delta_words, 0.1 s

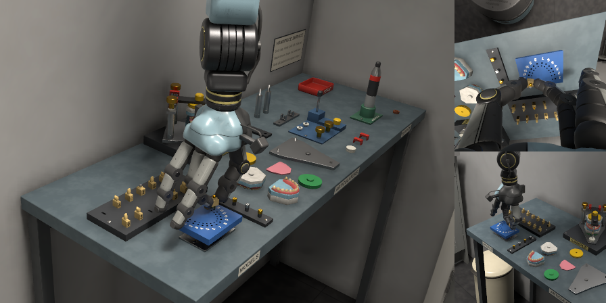R 25 519 853, 1 100 1, -75 1 -66, 9, tips 0 -17 175, 30 105 172, 0 15 177, -30 95 176. Camera 589, 4 45 89, 100 -9 0

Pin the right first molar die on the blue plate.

R down 1 away 3 close 9t500511495i500502498m500483492r500500500
